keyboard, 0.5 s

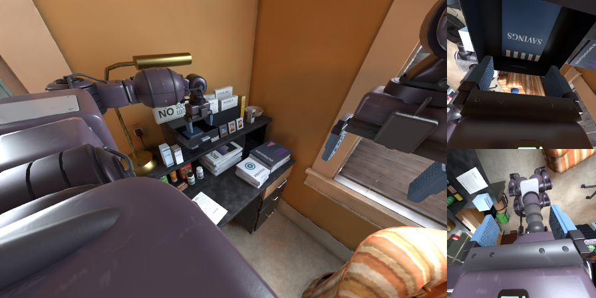R 219 155 163, 0 100 0, 66 0 -75, 94. L -108 320 604, -1 100 0, 75 1 66, 94. Camera 772, 0 60 80, 100 0 0

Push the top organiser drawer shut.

L> d37 f30 s42
